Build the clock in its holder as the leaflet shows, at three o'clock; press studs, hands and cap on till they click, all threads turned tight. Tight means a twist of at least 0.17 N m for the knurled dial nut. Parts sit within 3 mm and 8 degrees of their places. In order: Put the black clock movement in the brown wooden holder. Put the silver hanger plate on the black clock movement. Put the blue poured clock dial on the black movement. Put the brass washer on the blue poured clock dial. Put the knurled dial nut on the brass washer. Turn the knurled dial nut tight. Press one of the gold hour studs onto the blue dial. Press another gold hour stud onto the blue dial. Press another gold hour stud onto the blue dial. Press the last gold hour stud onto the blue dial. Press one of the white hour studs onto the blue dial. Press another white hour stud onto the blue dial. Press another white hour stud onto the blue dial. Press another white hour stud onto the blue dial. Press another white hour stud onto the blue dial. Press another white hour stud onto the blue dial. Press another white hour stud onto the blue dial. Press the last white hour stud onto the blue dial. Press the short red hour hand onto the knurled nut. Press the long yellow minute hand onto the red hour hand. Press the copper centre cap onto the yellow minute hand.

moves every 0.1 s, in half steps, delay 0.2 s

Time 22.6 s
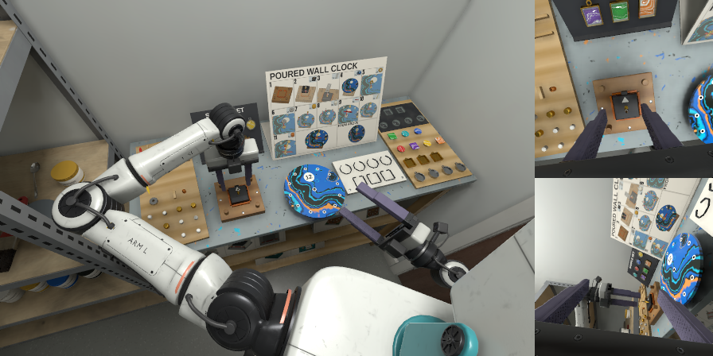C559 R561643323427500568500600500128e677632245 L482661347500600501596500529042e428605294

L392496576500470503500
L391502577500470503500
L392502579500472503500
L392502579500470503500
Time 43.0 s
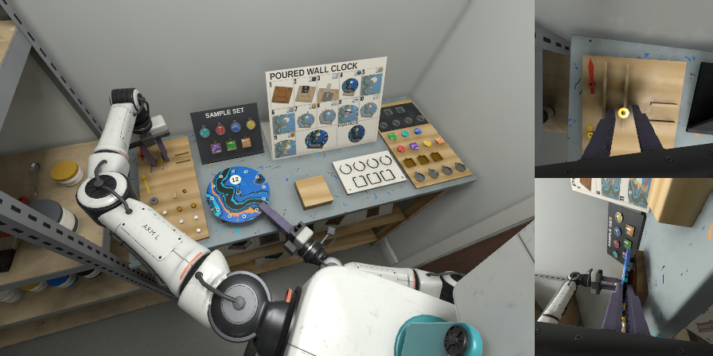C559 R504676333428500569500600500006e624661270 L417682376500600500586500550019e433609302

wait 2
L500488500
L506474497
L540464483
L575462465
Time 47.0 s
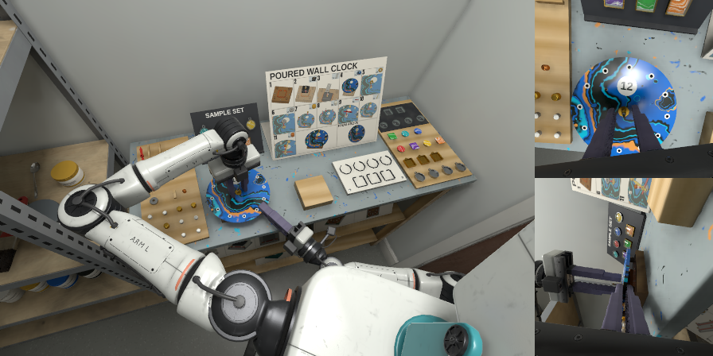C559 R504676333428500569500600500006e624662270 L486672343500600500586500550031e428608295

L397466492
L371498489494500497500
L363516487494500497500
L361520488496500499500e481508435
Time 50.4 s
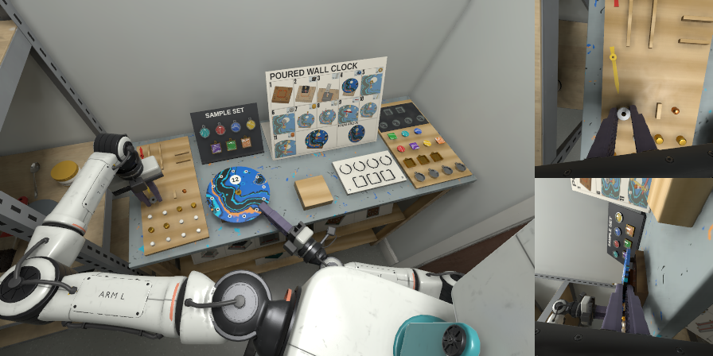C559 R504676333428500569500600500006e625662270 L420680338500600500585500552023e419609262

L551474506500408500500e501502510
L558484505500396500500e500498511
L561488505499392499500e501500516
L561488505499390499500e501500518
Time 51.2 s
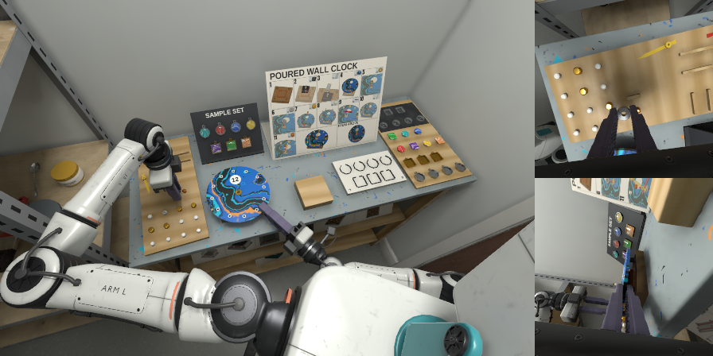C559 R504676333428500569500600500006e624662269 L444672340500600500457499591023e420610269

L559488506500388500500e505498528
L561488507500388500500e505498531
L561490505500388500500e508498534
L559488506500390500500
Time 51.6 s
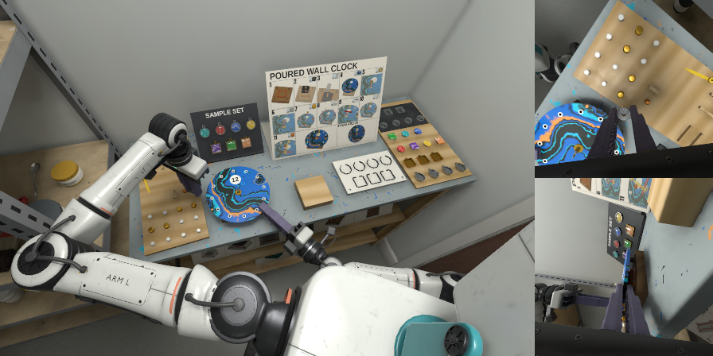C559 R504676333428500569500600500006e624662269 L457669341500600500404500530023e421609275

L559488506500390497500
L561488505500388497500
L561488505500388500500
L559488506500390500500
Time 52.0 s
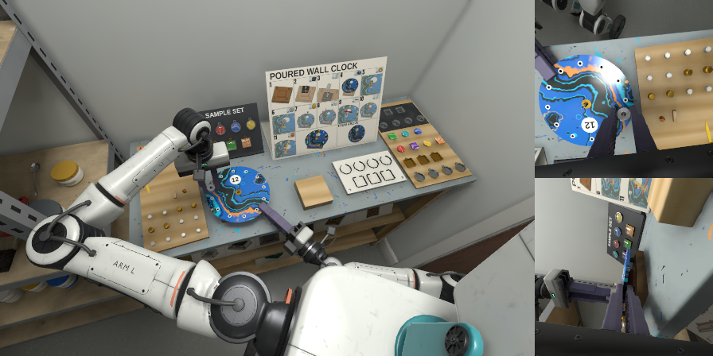C559 R504676333428500569500600500006e624662269 L470667342500600500414501449023e423608283

L559488506499394499500
L555492505499400499500
L541496504499422499500
L528500503499446499500
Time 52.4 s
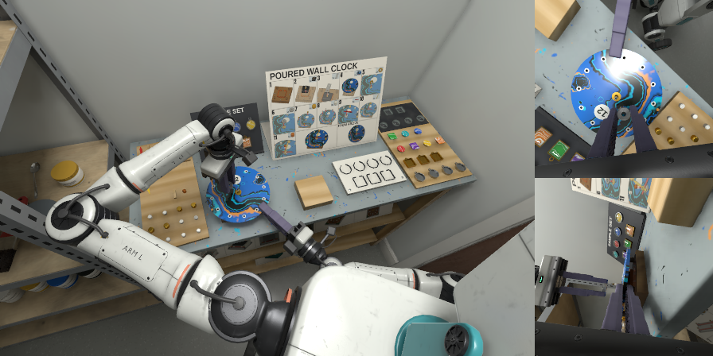C559 R504676333428500569500600500006e624662269 L483665343500600500476500403023e427607293

L513502501500472500500
hold
L500500500
hold
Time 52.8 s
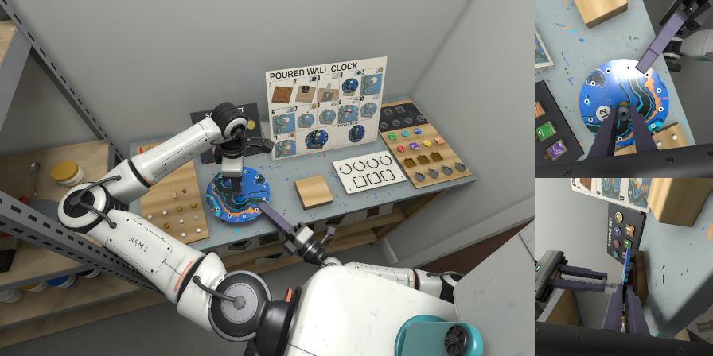C559 R504676333428500569500600500006e624662269 L486665344500600500500500400023e429607296

hold
L500518500
L500534500
L499536499
L500526500
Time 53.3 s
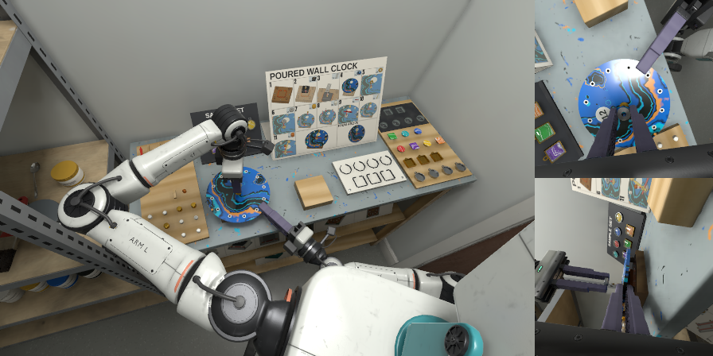C559 R504676333428500569500600500006e624662269 L486668344500600500500500400023e429608296

L500520500
L500518500500504500500
L500512500500526500500
L500504500500552500500
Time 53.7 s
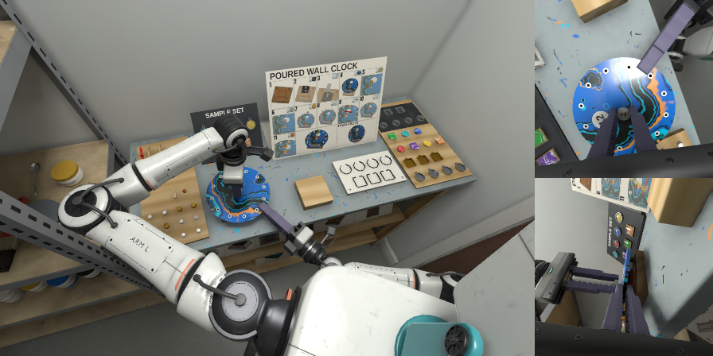C559 R504676333428500569500600500006e624662269 L486673344500600500499500400023e428608295

L500504500500580500500
L500504500500598500500
L500504500500606500500
L500504500500608500500
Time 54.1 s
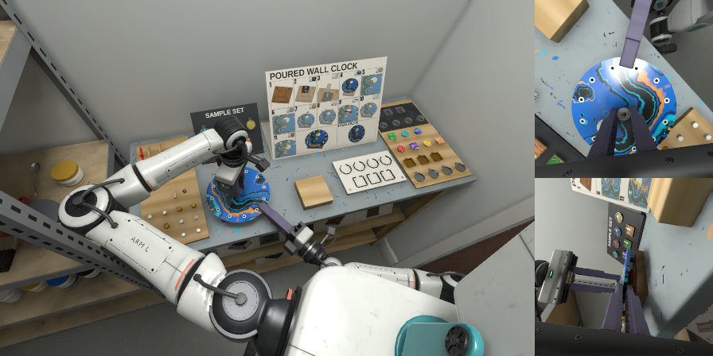C559 R504676333428500569500600500006e624662269 L486674344500600500447500415023e428609295

L499504499500608500500
L499504499500608500500
L499504499500608500500
L499504499500608500500
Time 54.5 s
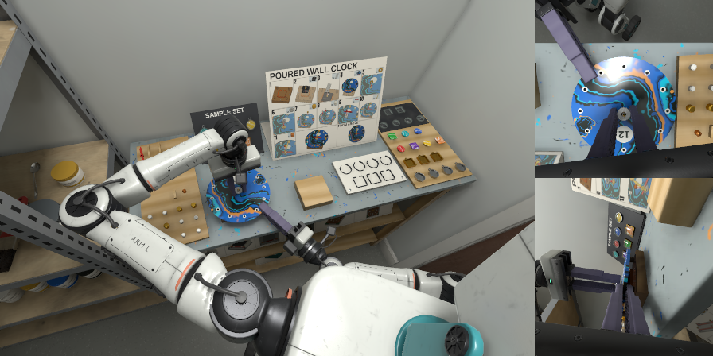C559 R504676333428500569500600500006e624662269 L486674344500600500402500479023e428609295

L499504499500608500500
L499504499500608500500
L499504499500608500500
Re499500501 L497504500500606500500e500494500
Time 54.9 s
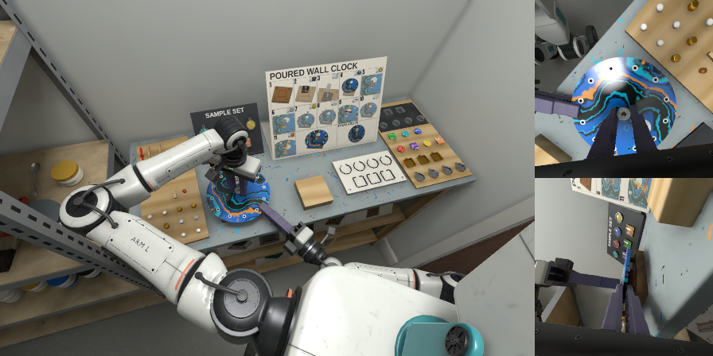C559 R504676333428500569500600500006e624662269 L487674344500600500417500556023e428609295

L497504500500606500500
L497504500500608500500
L497504500500608500500
L499504501500608503500
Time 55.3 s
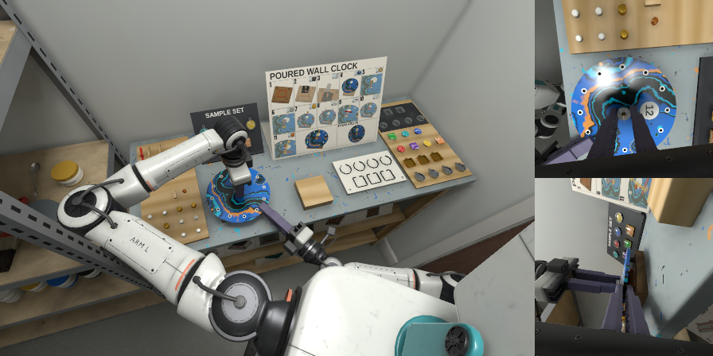C559 R504676333428500569500600500006e624661270 L487674343501600500482500598023e428608295

L499504501501608501500
L499504501500608500500
L499504501500606500500
L499504501501606501500
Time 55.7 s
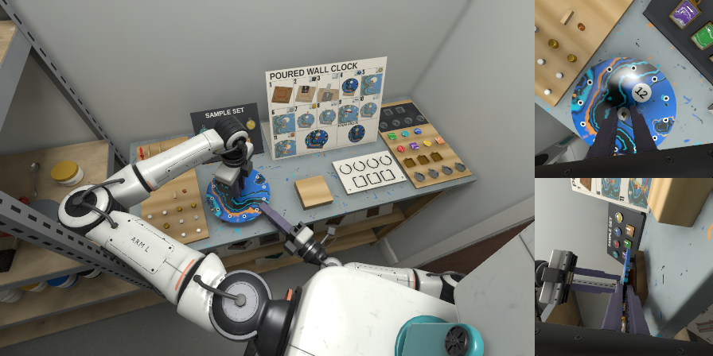C559 R504676333428500569500600500006e624661270 L486674343500600500558500581023e428609295

L499504501500608500500
L499504501500608500500
L499504501500606500500
L500504500501604501500
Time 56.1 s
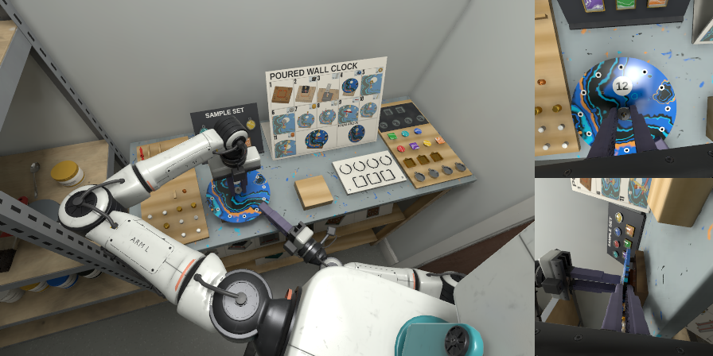C559 R504676333428500569500600500006e624661270 L486674343500600500599500515023e428609295

L500504500500590500500
L500504500500570500500
L500504500500540500500
hold
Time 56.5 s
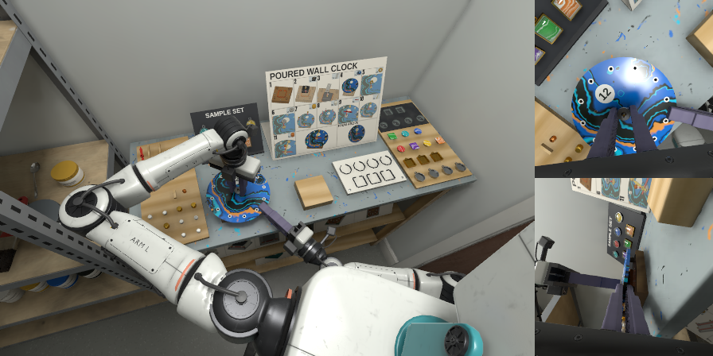C559 R504676333428500569500600500006e624661270 L486674343500600500587500451023e428609295

hold
hold
L500500500
hold
hold
hold
L500500500500500500512
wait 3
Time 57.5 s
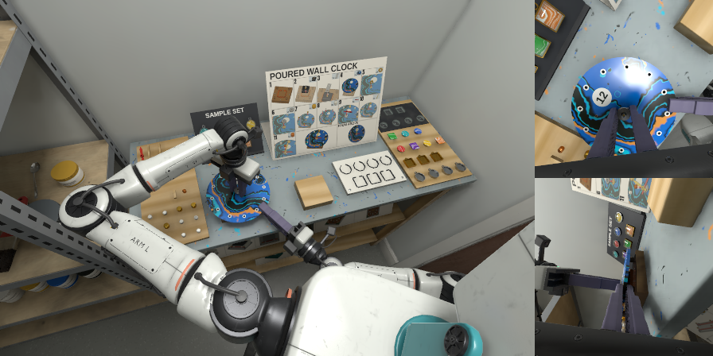C559 R504676333428500569500600500006e624661270 L486674343500600500584500446023e428609295

hold
L500500500500482500500
L500498500500454500500
L500498500500426500500
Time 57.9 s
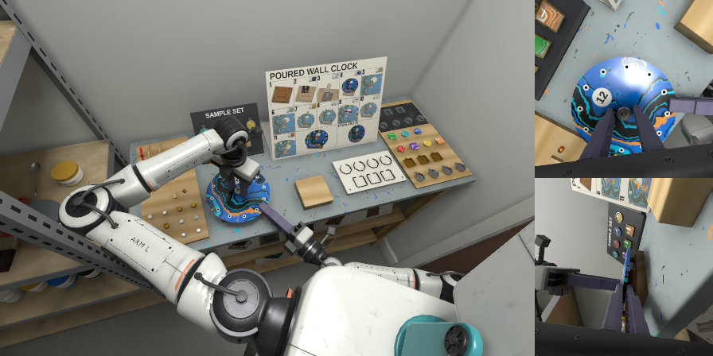C559 R504676333428500569500600500006e624661270 L486674343500600500585500447035e428609295

L500498500500402500500
L500500500500390500500
L500500500500388500500
L501500501499388499500
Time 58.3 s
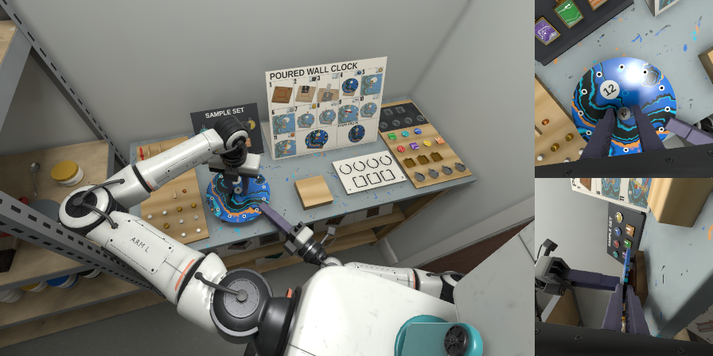C559 R504676333428500569500600500006e624661270 L486673343500600500600500505035e428609295

L501500501499386499500
L500500500500386500500
L500500500500386500500
L500500500500386500500
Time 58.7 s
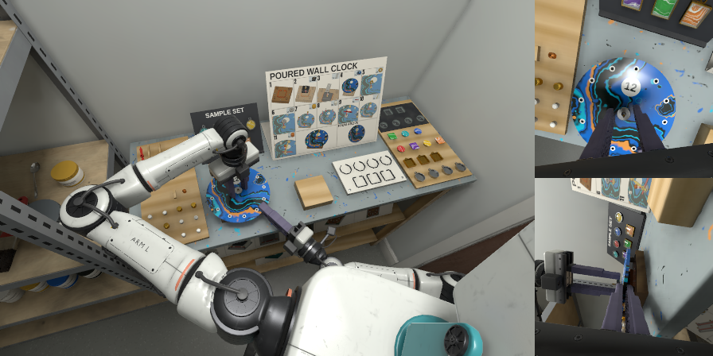C559 R504676333428500569500600500006e624661270 L486673344500600500562500579035e429609295

L500500500500386500500
L500500500500388500500
L500500500500388500500
L500500500500386500500
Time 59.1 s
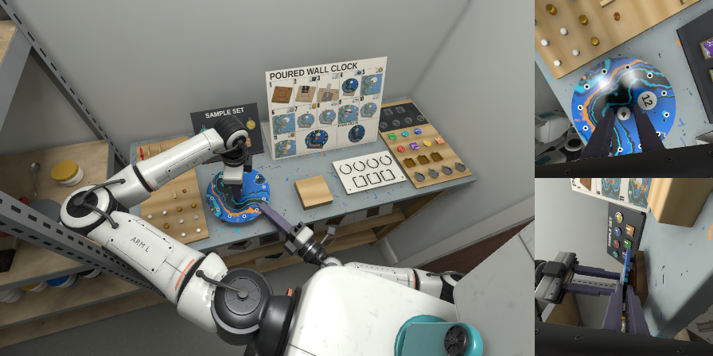C559 R504676333428500569500600500006e624661270 L486673343500600500481500598035e429610295

L500502500500386500500
L500502500500386500500
L500500500500386500500
L500500500500388500500
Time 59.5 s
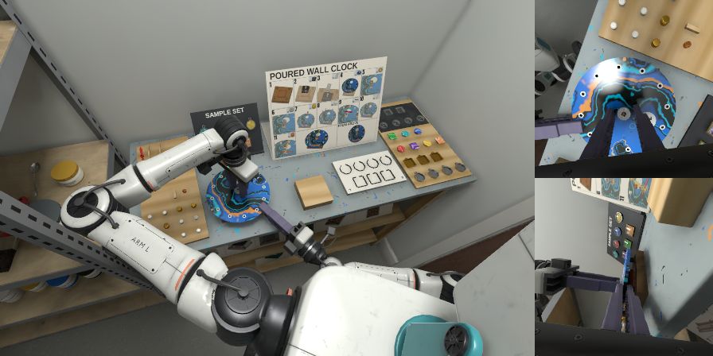C559 R504676333428500569500600500006e624661270 L486674343500600500414500550035e429610295

L500500500500388500500
Re500500500 L499500501500386500500e500492500
L500500500500386500500
L500498500500386500500
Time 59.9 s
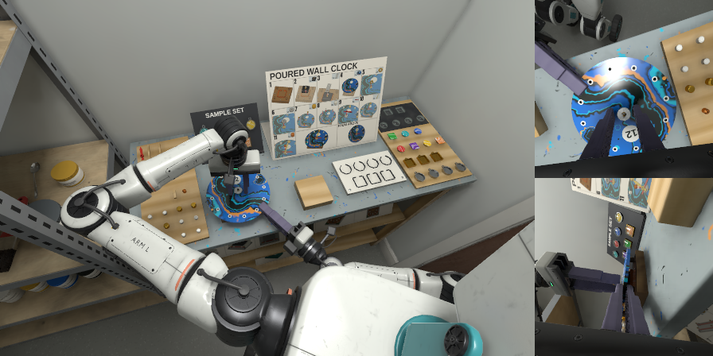C559 R504676333428500569500600500006e624661270 L486674343500600500405500468035e428609295

L499502499499386501500
L499500501500386500500
L501500501500388500500
L500500500500400500500
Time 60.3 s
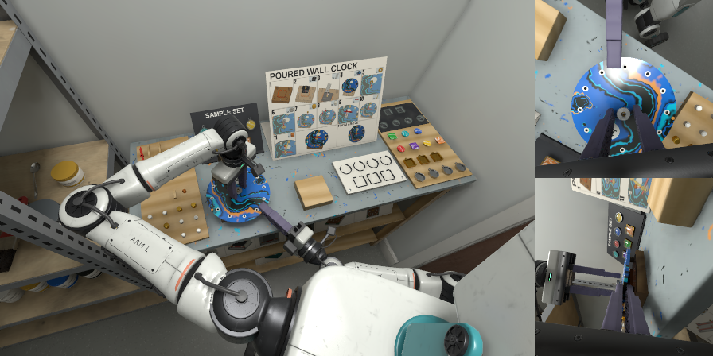C559 R504676333428500569500600500006e624661270 L486673344500600500462500407035e428609295

L500500500500418500465
L500500500500446500500
L500500500499476499500
hold
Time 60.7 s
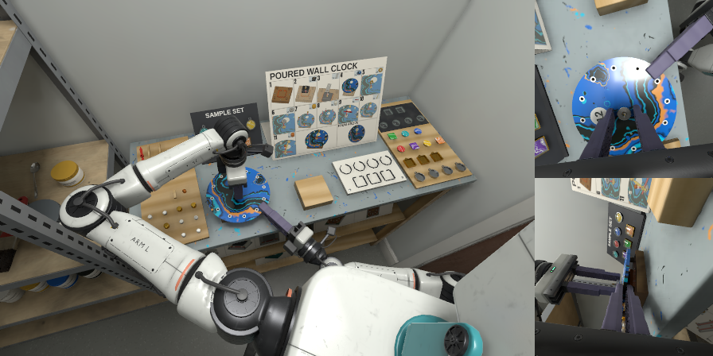C559 R504676333428500569500600500006e624661270 L486673344500600500530500404033e428609295

hold
L500500500500518500500
L500500500500544500500
L500500500500570500500
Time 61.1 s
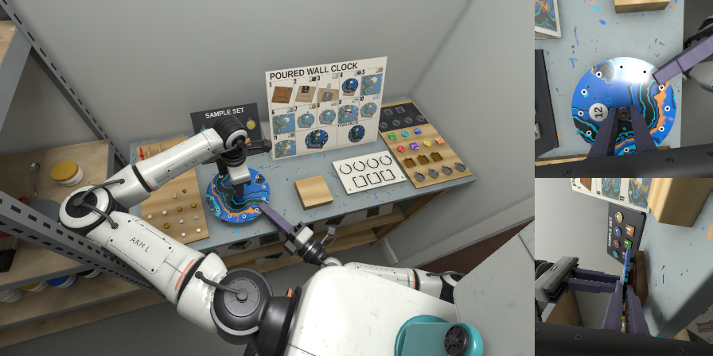C559 R504676333428500569500600500006e624661269 L486673344500600500533500406023e428609295

L500500500500592500500
L500500500500602500500
L500500500500606500500
L500500500500606500500
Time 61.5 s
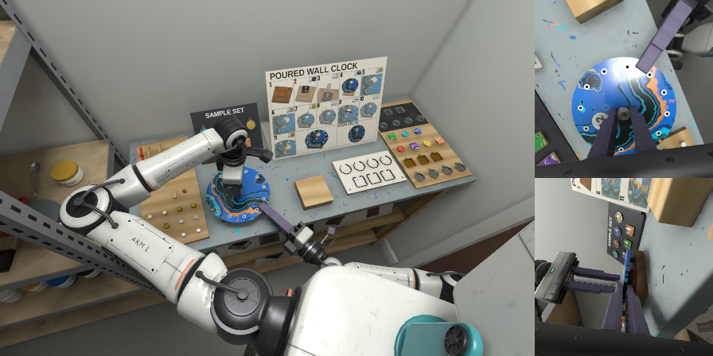C559 R504676333428500569500600500006e624661270 L486673344500600500477500403023e429609295

L500500500501606499500
L500500500501606499500
L500500500500606500500
L500500500501608501500
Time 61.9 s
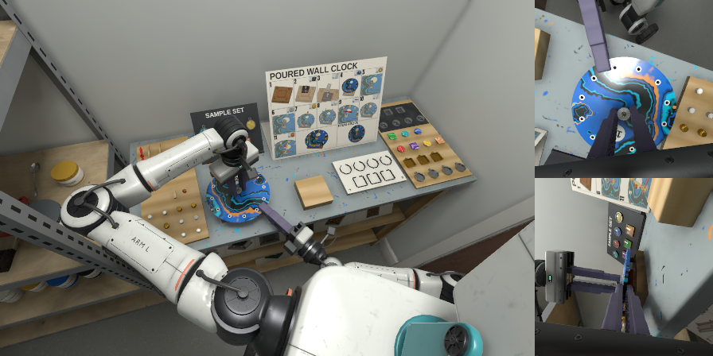C559 R504676333428500569500600500006e624661270 L486673344501600500414500448023e428610295

L500500500500608500500
L500500500500606500500
L500500500500606500500
L500500500500606500500
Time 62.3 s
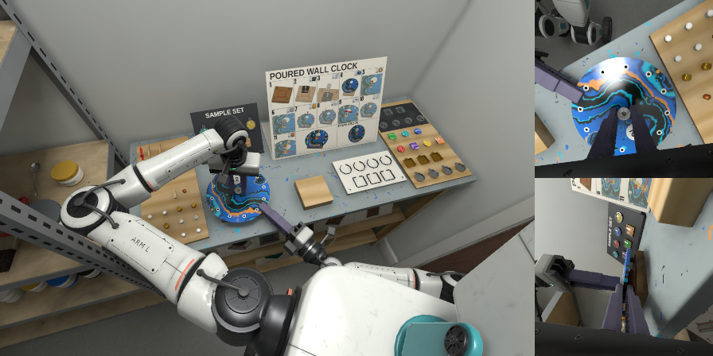C559 R504676333428500569500600500006e624661270 L486673344500600500403500526023e429610296

L499500501500606500500
L499500501501606499500e497494497
L499500501501606499500
L500500500500606500500
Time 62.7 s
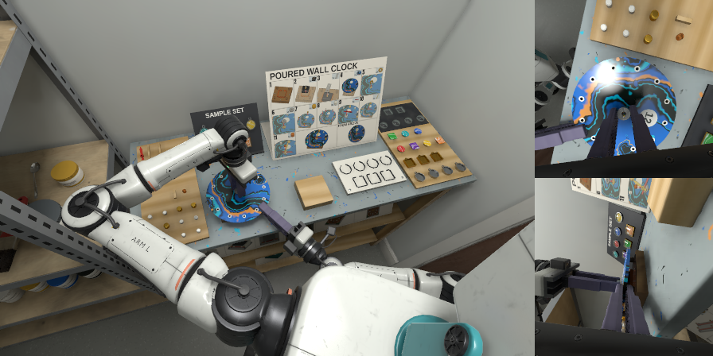C559 R504676333428500569500600500006e624661269 L486673344500600500451500587023e428610295

L500502500501606501500
L500502500500608500500
L500500500500608500500
L500500500500606500500
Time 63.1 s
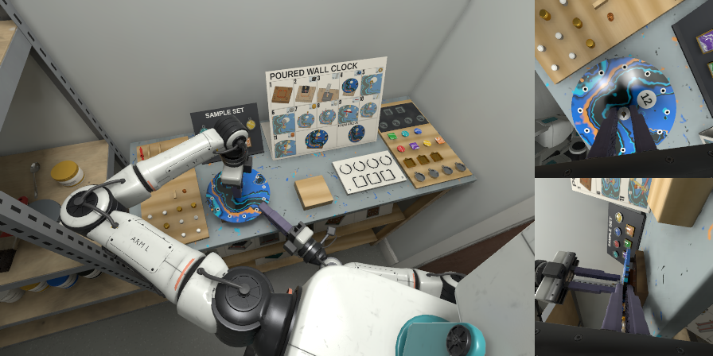C559 R504676333428500569500600500006e624661269 L486674343500600500529500596023e429609295

L500502500500606500500
L499502501500606500500
L500502500500606500500
L499502501500606500500
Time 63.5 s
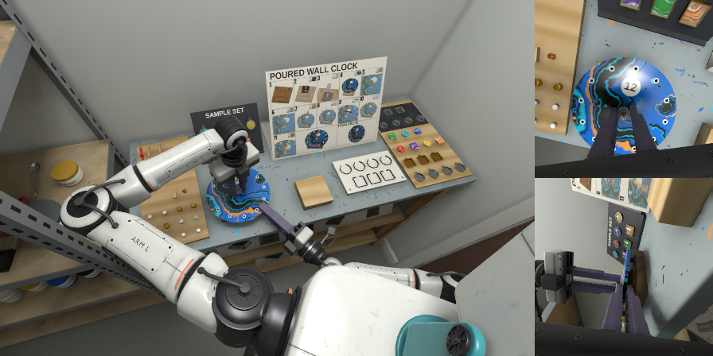C559 R504676333428500569500600500006e624661269 L486674343500600500589500546023e429610295

L500502500500608500500
L500500500500596500500
L500500500500578500500
L500500500500550500500
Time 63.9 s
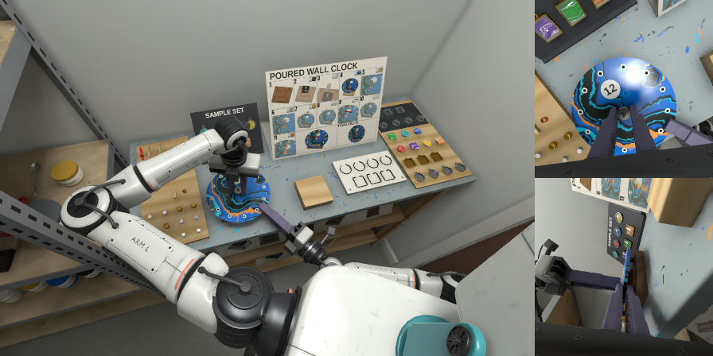C559 R504676333428500569500600500006e624661269 L486674343500600500595500469023e429610295

L500500500500522500500
hold
hold
L500500500500500500512
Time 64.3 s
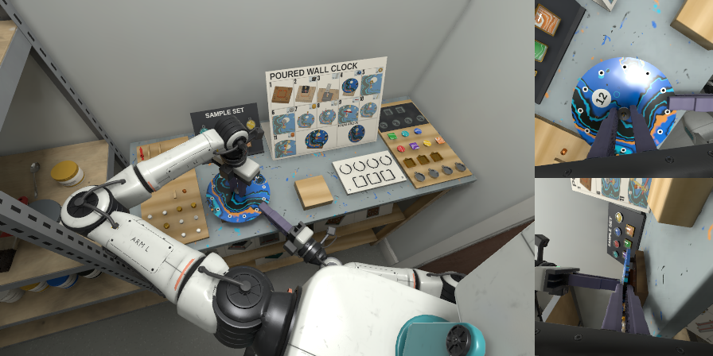C559 R504676333428500569500600500006e624661269 L486674343500600500581500441023e429610295

hold
hold
hold
L499500501499492499500
L499500501500468500500
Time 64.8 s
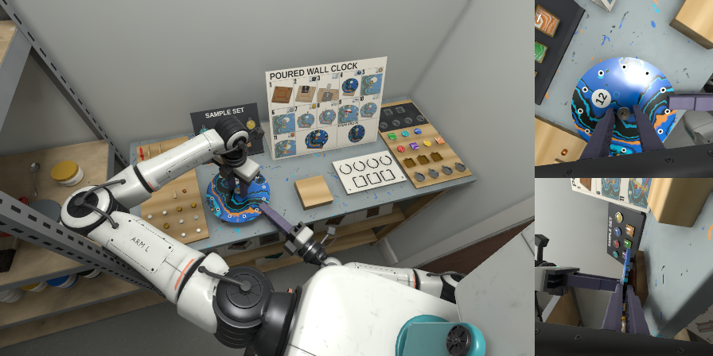C559 R504676333428500569500600500006e624661269 L486674343500600500581500441035e429610295

L500500500500440500500
L501500499500414500500
L500500500500396500500
L500500500500388500500
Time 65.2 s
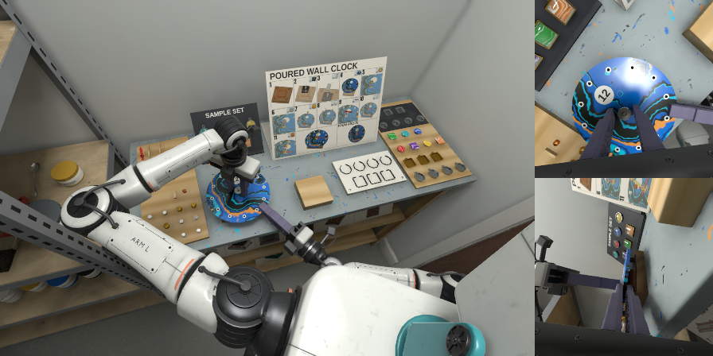C559 R504676333428500569500600500006e624661269 L486674343500600500595500470035e428610295

L500500500500386500500
L500500500500386500500
L500500500500386500500
L500500500500386500500
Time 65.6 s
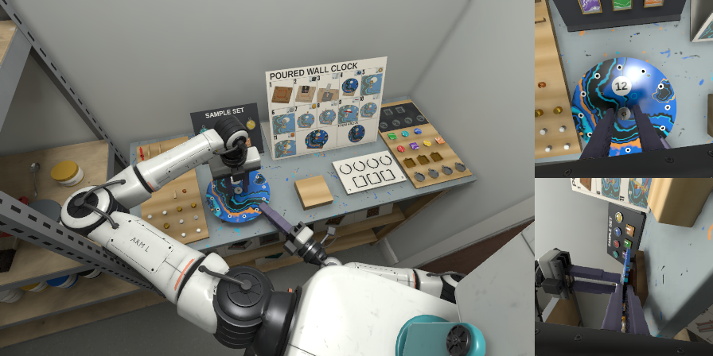C559 R504676333428500569500600500006e624661269 L486674343500600500586500551035e429610295

L500502500499386499500
L500502500499388499500
L500500500500388500500
L500498500500386500500
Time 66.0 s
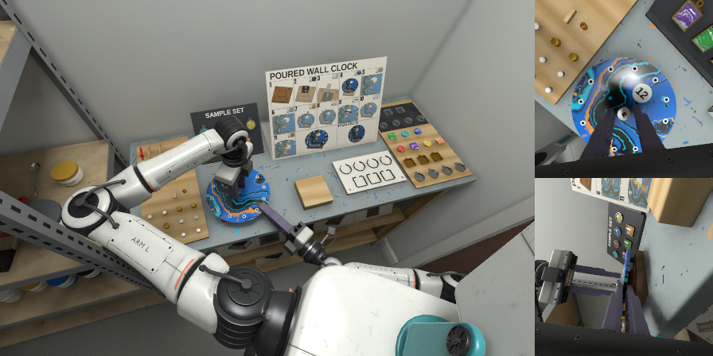C559 R504676333428500569500600500006e624661269 L486674343500600499518500598035e429610295

L500500500500386500500
L500500500500386500500
L500500500500386500500
L500500500500386500500
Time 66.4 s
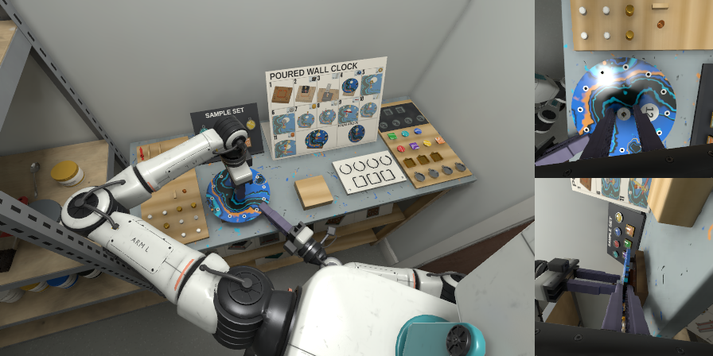C559 R504676333428500569500600500006e624661269 L486674343500600500438500578035e428610295

L500500500500388500500
L500500500500388500500
L499500501499386501500
L499500501499386501500
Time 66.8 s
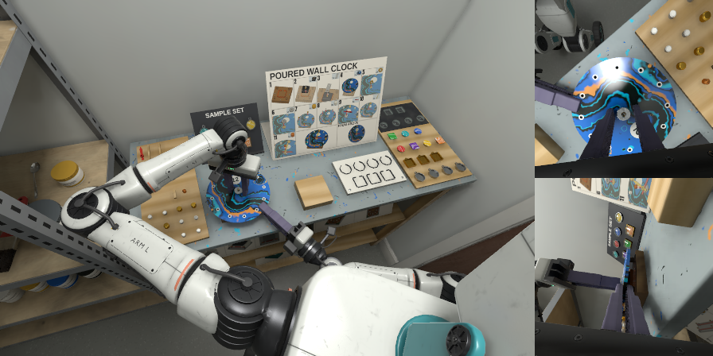C559 R504676333428500569500600500006e624661269 L486674343501600500400501505035e428610295

L500500500500386500500
L500500500500386500500e497494500
L500500500500388500500
L501500501500388500500
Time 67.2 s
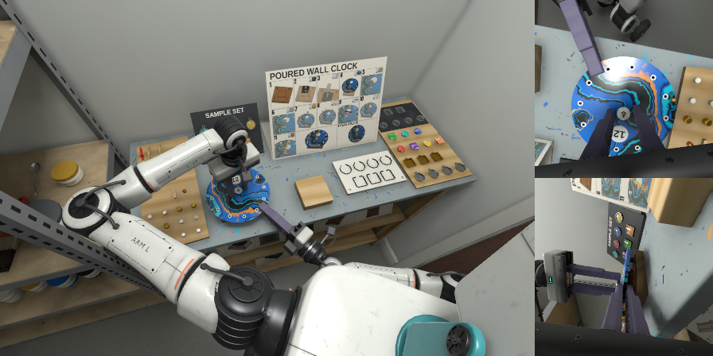C559 R504676333428500569500600500006e624661269 L486674343500600500431500427035e428610295

L500502500500390500500
L500500500500406500500
L500500500500430500465
L500500500500464500500
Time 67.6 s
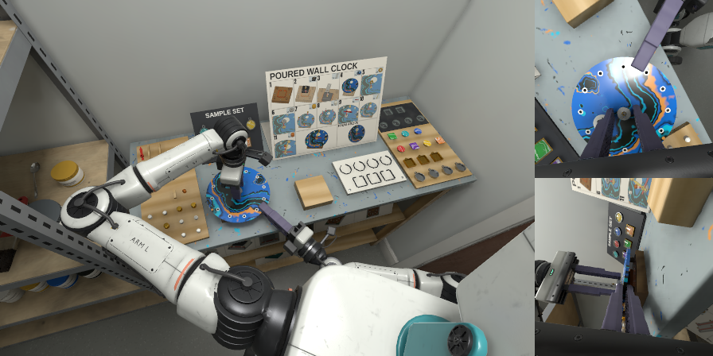C559 R504676333428500569500600500006e624661269 L486674344500600500506500400035e428610295

L500500500500488500500
hold
hold
L500500500
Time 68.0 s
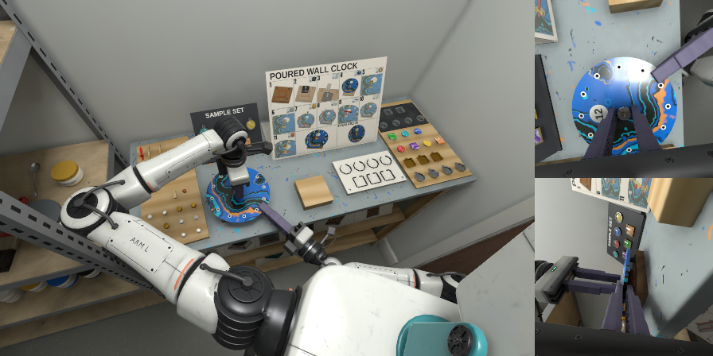C559 R504676333428500569500600500006e624661269 L486674343500600501530500405024e428610295

L500500500500508500500
L500500500500530500500
L500500500500556500500
L500500500500582500500
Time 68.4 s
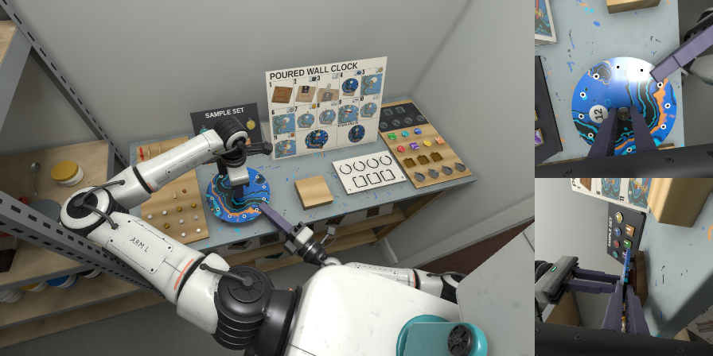C559 R504676333428500569500600500006e624661269 L486674343500600500521500402024e428610295

L500500500500598500500
L500500500500604500500
L500500500500606500500
L500500500500608500500
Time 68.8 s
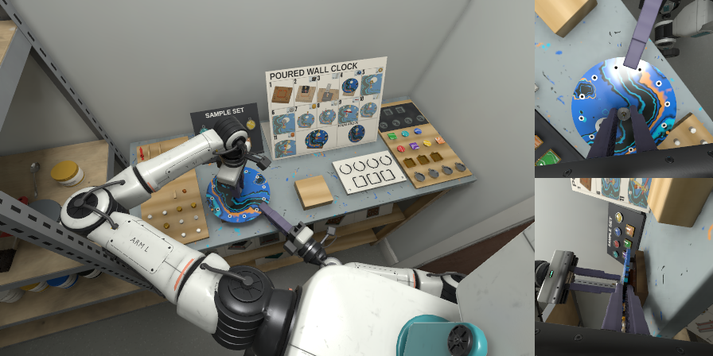C559 R504676333428500569500600500006e624661269 L486674343501600500454500411024e428610295

L500500500500608500500
L500500500500606500500
L499500501500606500500
L499500501500606500500
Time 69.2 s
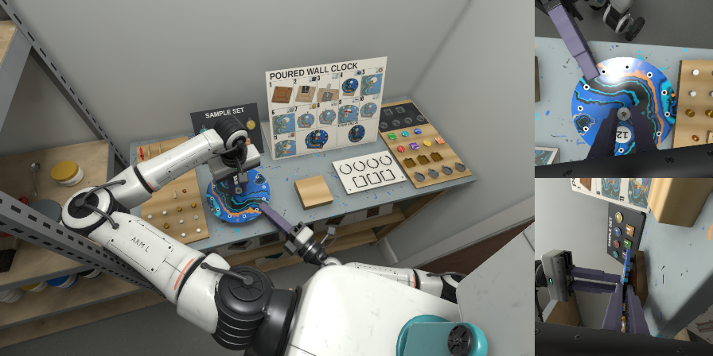C559 R504676333428500569500600500006e624661269 L487674343500600500404500472024e429611295

L499500501501606499500
L500500500503606500500
L500500500501606501500
L500500500500608500500
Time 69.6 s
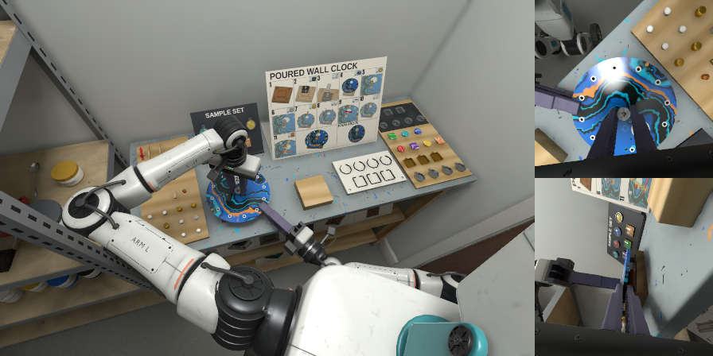C559 R504676333428500569500600500006e624661269 L487674343500600500413500549024e428611295

Re501500501 L499502501500608500500e499492499
L499500501500606500500
L499500501500606500500
L500502500500606500500
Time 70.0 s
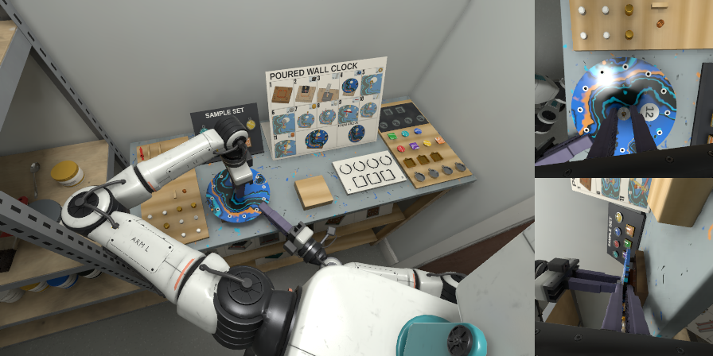C559 R504676333428500569500600500006e624661269 L487674343500600500475500597024e429610296

L500502500501606499500
L500502500501606499500
L500502500500606500500
L500502500500608500500
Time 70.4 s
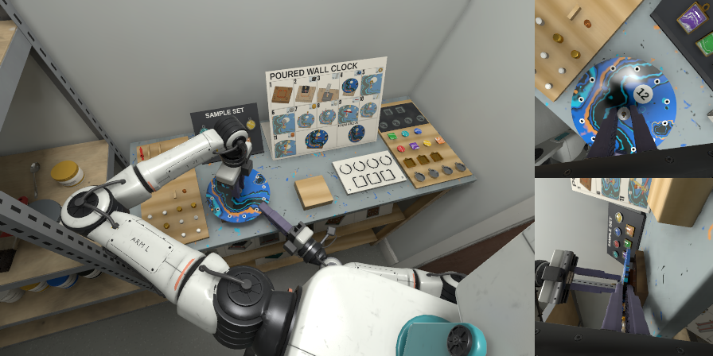C559 R504676333428500569500600500006e624661269 L486674343500600500552500586024e428610295

L500502500501608499500
L500502500501606499500
L500502500500606500500
L500502500500606500500
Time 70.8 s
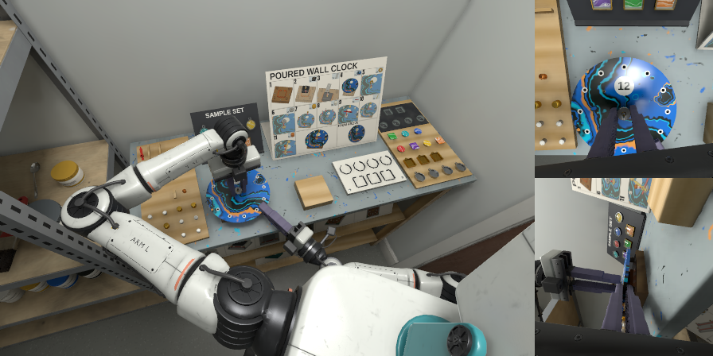C559 R504676333428500569500600500006e624661269 L486674343500600500598500522024e428610295

L500502500500602500500
L500502500500588500500
L500502500500566500500
L500502500500536500500
